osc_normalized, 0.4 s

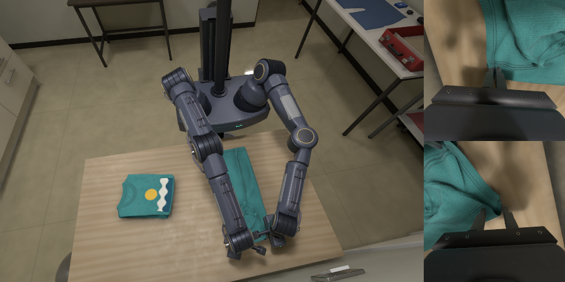R 671 -77 20, -4 2 -100, 90 -43 -4, 38. L 663 74 16, 0 -1 -100, -100 1 0, 4. Base. Camera 740 -195 969, -51 11 -85, 19 98 1

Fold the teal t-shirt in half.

[-0.005, 0.006, -0.011, 0.000, 0.000, 0.000, 0.31, 0.000, 0.000, 0.000, 0.000, 0.000, 0.000, 0.89, 0.000, 0.000, 0.000]
